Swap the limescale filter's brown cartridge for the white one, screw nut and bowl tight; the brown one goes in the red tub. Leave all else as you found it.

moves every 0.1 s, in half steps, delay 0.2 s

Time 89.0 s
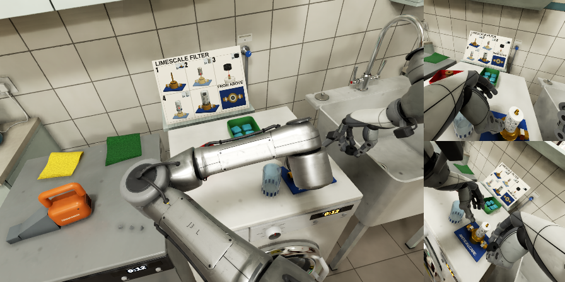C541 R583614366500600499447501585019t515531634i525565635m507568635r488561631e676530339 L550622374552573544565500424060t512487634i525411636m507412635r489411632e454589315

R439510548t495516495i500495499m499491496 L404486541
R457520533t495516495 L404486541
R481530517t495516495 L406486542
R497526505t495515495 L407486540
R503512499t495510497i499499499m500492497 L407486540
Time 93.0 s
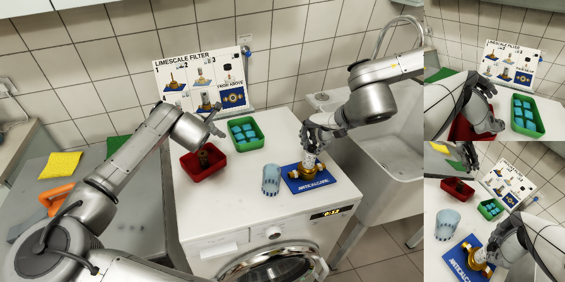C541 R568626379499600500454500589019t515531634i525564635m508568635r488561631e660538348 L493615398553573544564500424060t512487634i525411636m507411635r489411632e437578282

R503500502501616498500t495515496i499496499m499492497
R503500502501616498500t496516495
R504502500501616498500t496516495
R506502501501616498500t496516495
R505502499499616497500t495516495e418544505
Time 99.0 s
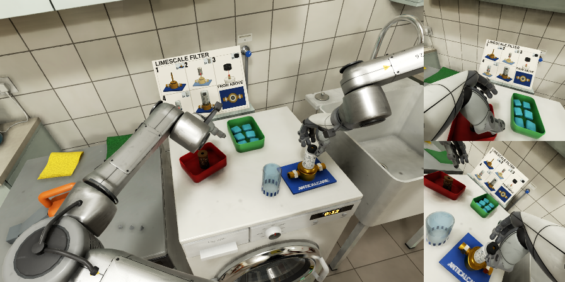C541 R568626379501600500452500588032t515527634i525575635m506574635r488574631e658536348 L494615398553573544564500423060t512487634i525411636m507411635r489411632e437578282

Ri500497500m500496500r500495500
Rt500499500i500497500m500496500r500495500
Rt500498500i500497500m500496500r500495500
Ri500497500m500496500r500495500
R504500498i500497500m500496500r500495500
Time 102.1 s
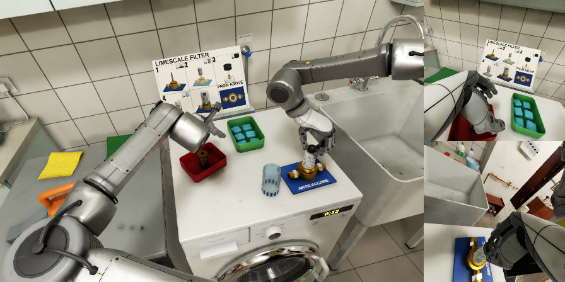C541 R569626379500600500587500451019t515530634i525564635m506566636r488561631e617553352 L493615398553573544564500424060t512487634i525411636m507411635r489411632e437578282

R504500498499616502500t501516495m500493497
R504500498499616502500t501516496e588506517
R504500498501616503500t501515496
R504500498501618503500t500515496
R504500498500618504500t500515496e611474493
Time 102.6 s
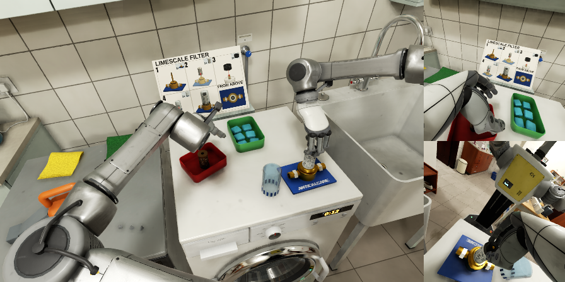C541 R569626379501600500493500400019t515531634i525565635m507567635r488561631e637557357 L493615398553573544564500423060t512487634i525411636m507411635r489411632e437578282

R503498499500616504500t500515496
R503498499501614503500t500515496
R503498499501602503500t500510498i499495499m500495499
R503498499500562504500t500502500i500499500m500499500
R503498499500524504500t500499500i500500499m500500499
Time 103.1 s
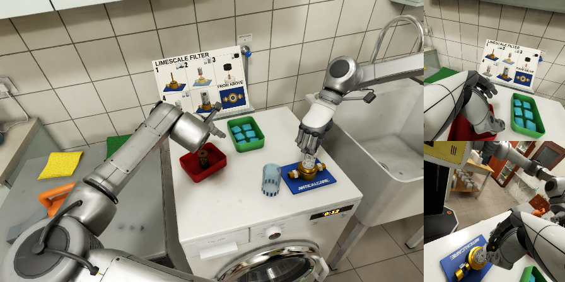C541 R569626378501600500411501454019t515531634i525565635m507567635r488561631e661546352 L493615398553573544564500423060t512487634i525411636m507411635r489411632e437578282

R504500500i500501500m500500499r500501500
Rt500499500m500500499r500502500
R503498499502500501500t500499500i500501500m500501500
Rt499496500i500503500m500503500r500504500
Rt499493500i500510500m500509500r500510500
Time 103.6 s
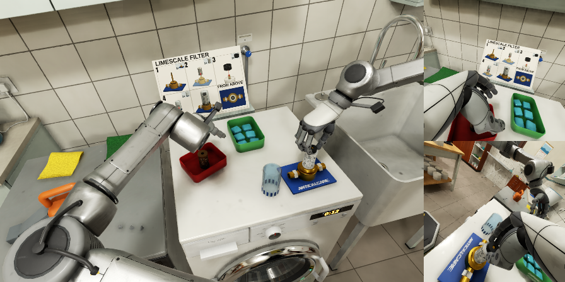C541 R569626378500600500404500472023t515529634i525567635m507569635r488562631e664545351 L493615398553573544564500423060t512487634i525411636m507411635r489411632e437578282

Ri500512500r500512500
Rt500498500i500507500r500512500
Rm500501500
hold
hold
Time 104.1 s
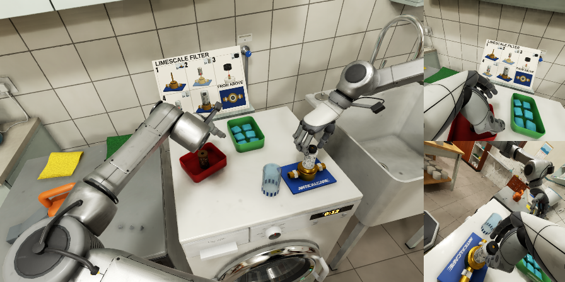C541 R569626379500600500404500472039t514523634i525578635m507578635r488576632e664545351 L493615398553573544564500424060t512487634i525411636m507411635r489411632e437578282

hold
hold
R504500498500484500500
R504500498500440500500
R503500499500402500500
R502498501500388500500e404550529
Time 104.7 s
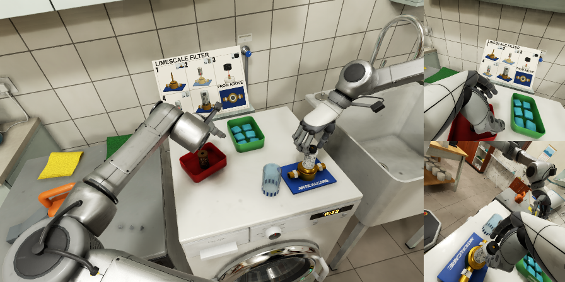C541 R569626378500600500411500455038t514524634i525578635m507578635r488578631e661548353 L493615398553573544564500424060t512487634i525411636m507411635r489411632e437578282

R502498501500384500500
R501496498501384498500
R501496498499384497500
R503498499499386497500
R500498500501384498500
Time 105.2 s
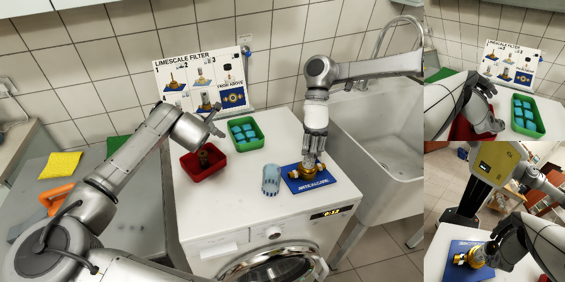C541 R569626379498600500492500400038t514524634i525578635m507578635r488578631e636559358 L493615398553573544564500424060t512487634i525411636m507411635r489411632e437578282

R500498500502384497500e403492475
R499496497502384497500
R499496497502384497500
R501496498503384499500
R503496499503384499500e481444473
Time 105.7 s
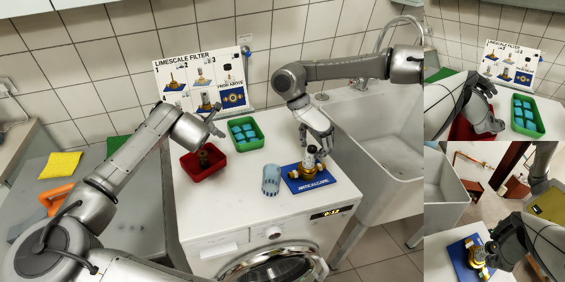C541 R569626380499600499582500442038t514524634i525578635m507578635r488578631e617555352 L493615398553573544564500424060t512487634i525411636m507411635r489411632e437578282

R501496498503384499500
R499496497501384498500
R499496497501384498500
R501496498503384499500
R500494496502384501500e561454492
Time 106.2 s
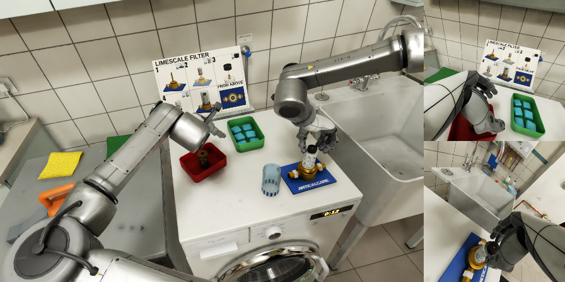C541 R569626380500600499595500531038t514524634i525578635m507578635r488578631e618543348 L493615398553573544564500423060t512487634i525411636m507411635r489411632e437578282

R500496496502386501500
R500496496500386500500
R503498495499384502500e604494505
R503496495499384502500t500503500i500498500m500497500r500497500
R503496495501384503500t501505500i500496500m500495500r500495500
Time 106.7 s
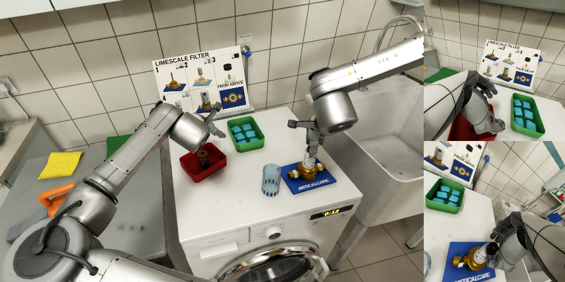C541 R568626380501600500512500599038t514524634i525578635m507578635r488578631e640532346 L493615398553573544564500423060t512487634i525411636m507411635r489411632e437578282

R503496495501402503500m500495500r500495500
R504496498500444504500t501504500i500496500m500495500r500495500
Rt500499500i500496500m500495500r500495500
Ri500496500m500495500r500495500
Ri500496500m500495500r500495500
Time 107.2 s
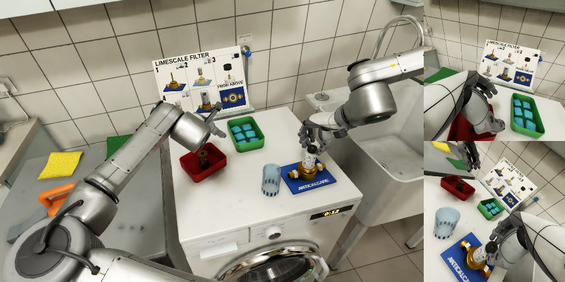C541 R569626379501600500448500585027t515528634i525572635m507571635r488571632e660538348 L494615398553573544564500424060t512487634i525411636m507411635r489411632e437578282

Ri500496500m500495500r500494500
Ri500496500m500494500r500494500
Ri500496500m500499499r500494500
R502500497i500496500r500494500
Ri500495500r500494500
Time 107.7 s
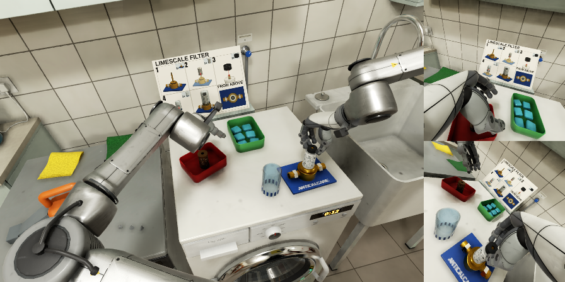C541 R568626379500600500448500586024t515526634i525567635m507566636r488563632e660538348 L493615398553573544564500424060t512487634i525411636m507411635r489411632e437578282

R502498497500502500500t500506499i500498499m500496499r500499500
R502498497500536500500t501512498i499495498m500494499e458480496
R504500498500580500500t502518496i498492497m499493498
R501498498501608498500t501517496i498491497
R501498498501616498500t501517496i498489497m499491497r500499500e380488492
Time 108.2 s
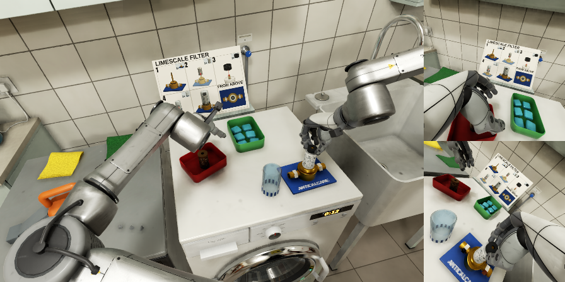C541 R568626379499600500472500596020t515529634i525565635m507566636r488559632e653534347 L494615398553573544564500424060t512487634i525411636m507411635r489411632e437578282

R503498499501616498500t501517496
R503500499501616498500t501517496
R503500499501616498500t501517495i499490496
R504500498499616497500t501518495
R502500497499616497500t501518495i499491497e428552508
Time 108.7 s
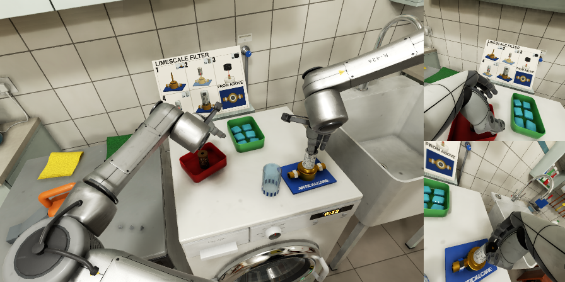C541 R569626380500600500569500573020t515529634i525564636m506565636r488559632e627535346 L493615398553573544564500424060t512487634i525411636m507411635r489411632e437578282

R501500498501616498500t501518495
R501500498500616500500t500517496
R504500498500616500500t500516495
R503500499500616500500t500516496 L503498499
R503500499500616500500t500516495m500491496e509560524
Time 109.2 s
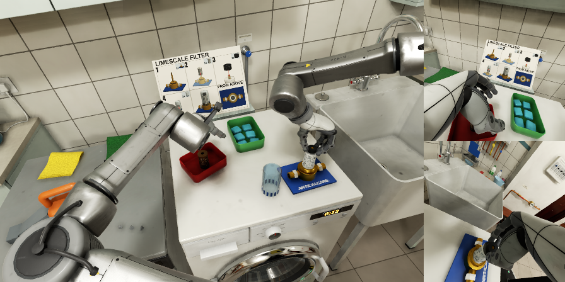C541 R569626379500600500597500478020t515530634i525565636m506565636r488558632e616549350 L493615398553573544564500424060t512487634i525411636m507411635r489411632e437578282

R502500497501616503500t500516496
R504500498501616503500t500516496m500490496
R503500499499616502500t500516496i498490496
R503500499499616502500t499516496e579510519
R503500499499616502500t499516496
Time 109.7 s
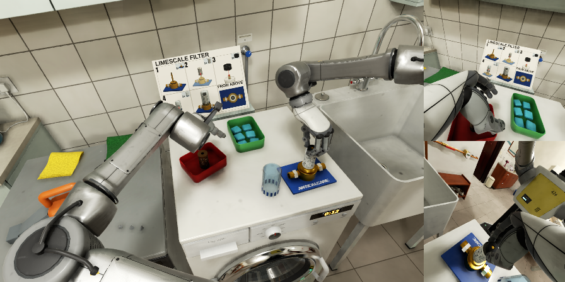C541 R569626379500600500531500405019t515530634i525565636m506565636r488558632e626559356 L493615398553573544564500424060t512487634i525411636m507411635r489411632e437578282

R503500499499616502500t499516496
R503500499501616503500t499516496
R503500499501616503500t499516495
R503500499500616504500t499516495i499491497e598456476
R503500499500612504500t499514496i499492498m500492497
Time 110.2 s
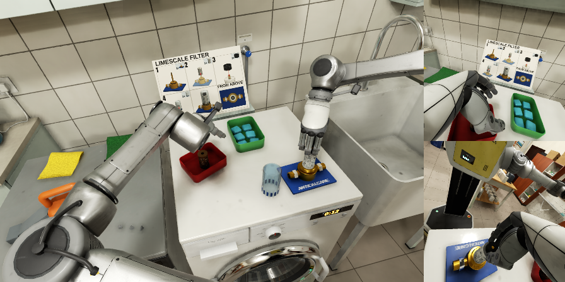C541 R569626378501600501434501424020t515529634i525565635m506565636r488558632e652554356 L493615398553573544564500423060t512487634i525411636m507411635r489411632e437578282

R503498499501580503500t500506499i500497499m500497499
R504498500501538503500t500500501i500501500m500501500
R504500500r500501500
Rt500499500i499501500m500501500r500502500
Ri499501500
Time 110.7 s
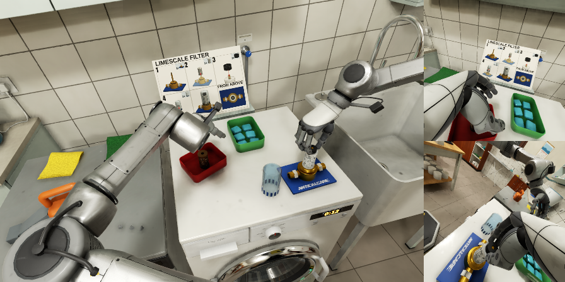C541 R568626379500600500404500472023t515528635i525566635m506567636r488559632e663545351 L493615398553573544564500424060t512487634i525411636m507411635r489411632e437578282

Rt500498499i499502500m500502500r500503500
Rt499495499i500507499m500507499r500507500
Rt499493500i500512500m500513499r500511500
Rt499496500i500510500m500512499r500512500
R502498497t500499500i500505500m500505500r500512500
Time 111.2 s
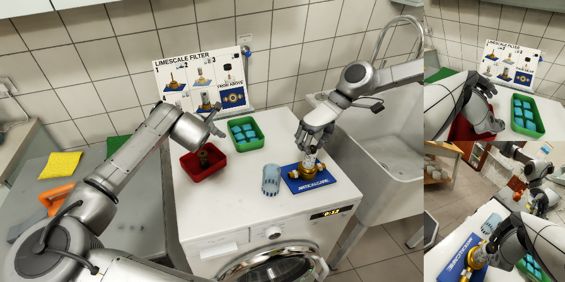C541 R569626379500600500404500472034t514523634i525573635m506574635r488566632e663545351 L493615398553573544564500424060t512487634i525411636m507411635r489411632e437578282

Rt500502500
Ri500499500m500498500
hold
hold
R501498498500494500500
R502498497500458500500
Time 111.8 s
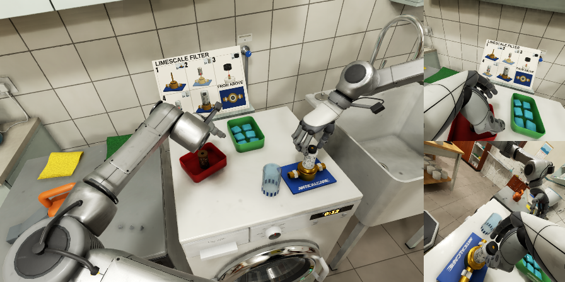C541 R569626379500600500404500472039t514523634i524578635m506578635r488578632e663545351 L493615398553573544564500424060t512487634i525411636m507411635r489411632e437578282

R504498498500416500500
R503500499500392500500
R502500501498386499500
R501498498499384497500
R502496497501384498500
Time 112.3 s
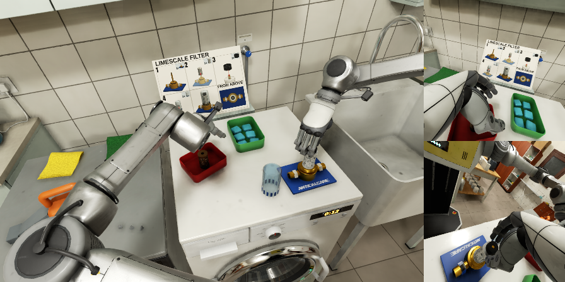C541 R569626379499600500445500417038t514523634i524578635m506578635r488578632e650555357 L493615399553573544564500424060t512487634i525411636m507411635r489411632e437578282

R503498495501384498500e382522495
R504498498499384497500
R503498499500384496500
R501498498502384497500
R502496497501384498500e437468472
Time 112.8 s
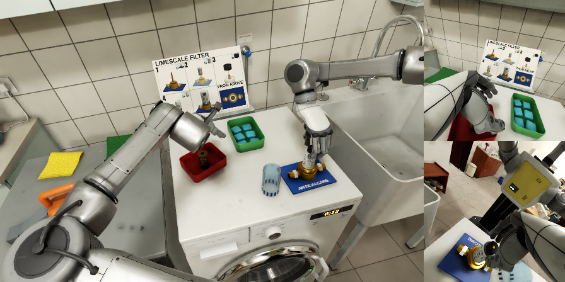C541 R569626379499600499544500410038t514523634i524578635m506578635r488578632e624559356 L493615398553573544564500424060t512487634i525411636m507411635r489411632e437578282

R502496497501384498500
R504496498502384497500
R503496499503384499500
R503496499503384499500e509440477
R503496499503384499500
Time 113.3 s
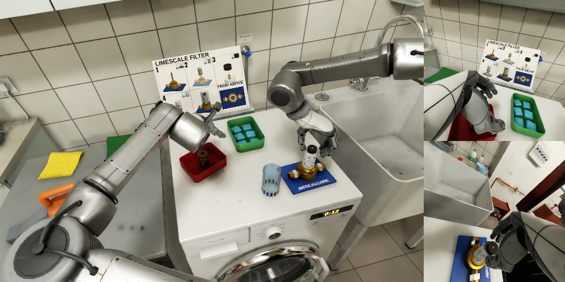C541 R569626379500600499598500482038t514523634i524578635m506578635r488578632e616551351 L493615398553573544564500423060t512487634i525411636m507411635r489411632e437578282

R501494498501384498500
R499494497500384500500
R501496498500386500500
R502496497502384501500e584472499
R502498497501384503500
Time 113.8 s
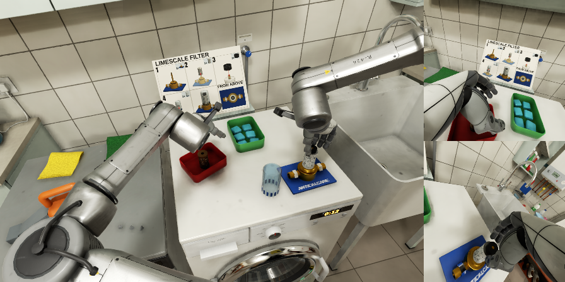C541 R569626380501600500558500582038t514523634i524578635m506578635r488578632e630535346 L493615398553573544564500423060t512487634i525411636m507411635r489411632e437578282

R502496497499384502500t500501500i500499500m500499500r500498500
R502498497499384502500t501505500i500496500m500495500r500494500e615520510
R502498497501390503500
R505496496501426503500t501504500i500496500m500495500r500494500
R504496498t501504500i500496500m500495500r500494500
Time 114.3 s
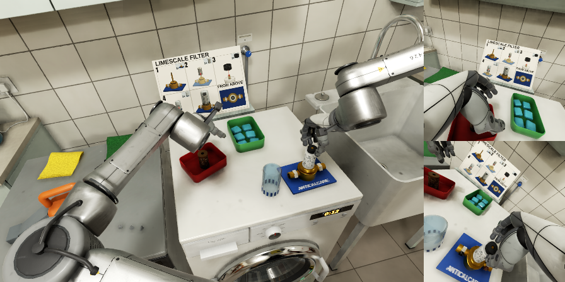C541 R569626379502600500460500592031t515527634i524575635m506574635r488574632e656536348 L493615398553573544564500423060t512487634i525411636m507411635r489411632e437578282

Ri500496500m500495500r500494500
R499498497501500503500t501504500i500496500m500495500r500494500
Rt500499500i500496500m500495500r500494500
Ri500496500m500495500r500494500
Ri500495500m500495500r500494500
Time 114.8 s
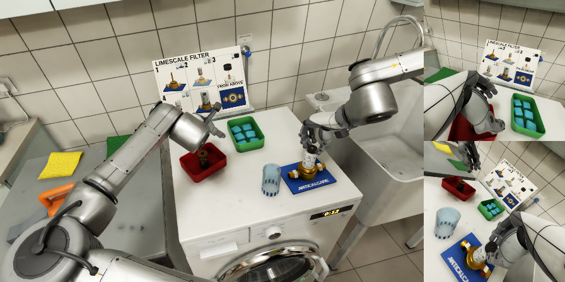C541 R569626379500600501448499585023t515529634i524569635m506567635r488565632e661538348 L493615398553573544564500424060t512487634i525411636m507411635r489411632e437578282

Rt500505499i500499499m500500499r500500499
R502500497500504500500t501511498i500496499m500499499
R503500495498542499500t502517496i499494497m500498498r500502500
R503500495498584499500t501517495i499492497m500495498
R501498498501610498500t501516496i498489497m500494498e384474492
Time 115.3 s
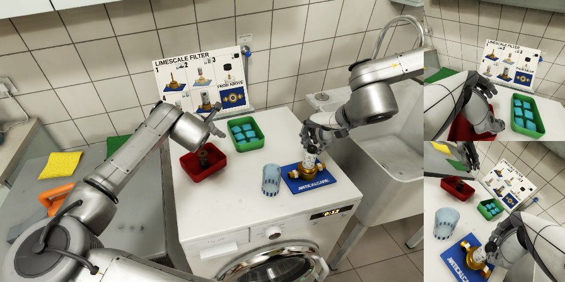C541 R569626379500600500458500591019t515531634i525568635m506566635r488562631e658536348 L494615398552573544564500424060t512487634i525411636m507411635r489411632e437578282

R501498498501616498500t501515496r500499500
R501498498501616498500t501516496
R502498497501616498500t501516496e393518497
R502500497501616498500t501516495
R501500498501616498500t501517495
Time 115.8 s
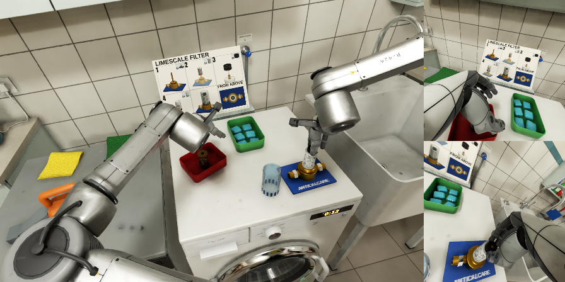C541 R569626379500600499545501589019t515532634i525567636m506565635r488562631e636533347 L493615398553573544564500424060t512487634i525411636m507411635r489411632e437578282

R501500498501616498500t501517495
R501500498501616498500t501516495
R501500498498616499500t501516495e457560514
R501500498498616499500t501516495e467548508
R501500498500616500500t501516495
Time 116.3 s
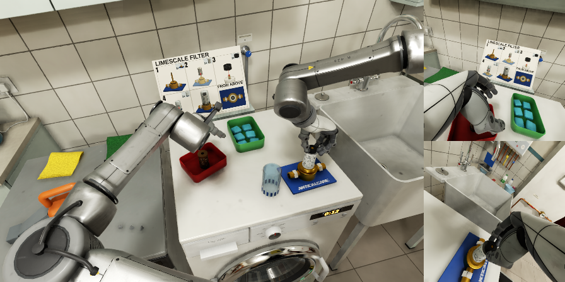C541 R569626379500600499600500496019t515532634i525567636m507565635r488561631e616546349 L493615398553573544564500424060t512487634i525411636m507411635r489411632e437578282

R501500498502616501500t501516495
R503500499500616500500t500516495e529550526
R503500499499616502500t500516495
R503500499499616502500t500516495
R504500498499616502500t500516495
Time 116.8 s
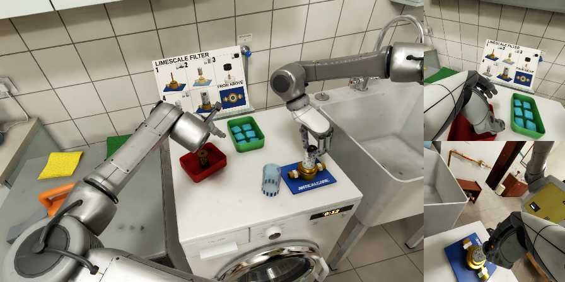C541 R568626379501600500557499418018t515532634i525567636m507565635r488561631e618555353 L493615399553573544564500424060t512487634i525411636m507411635r489411632e437578282

R503500499499616502500t500516495
R503498499501616503500t500517495m500496498
R503498499501616503500t500517496
R504500498501616503500t500517496
R505500499500618504500t500517496m500496499
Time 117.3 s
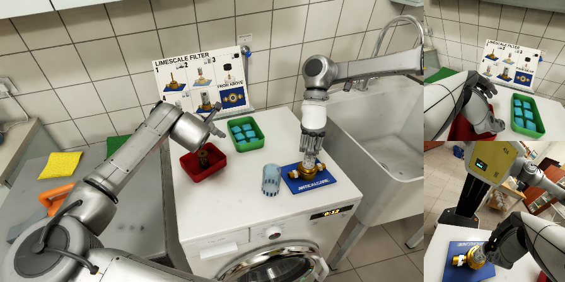C541 R568626379501600501449501414019t515531634i525567635m507565635r488561631e646554356 L493615398553573544564500423060t512487634i525411636m507411635r489411632e437578282

R504498498500618504500t500517495i499491497e582446467
R504500498501616503500t500517495
R504500498501612503500t500517495
R504498498501576503500t500518495
R505498496501532503500t500518495
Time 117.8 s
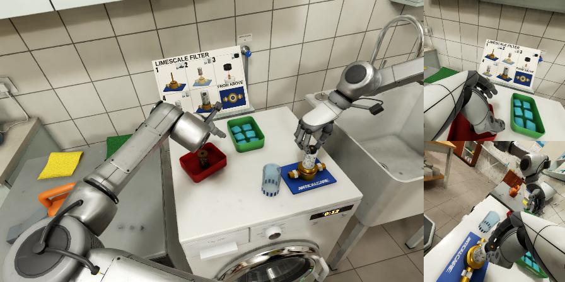C541 R568626379501600500401501489019t515531634i525566635m507565635r488561631e662541350 L494615398553573544564500423060t512487634i525411636m507411635r489411632e437578282

Rt500518495
Rt500518495
Rt500514496i499493498m499495498
Rt500505499i499497499m500498499
R502500497500500500500t500499500i500501500m501500500
Rm500501500r500501500
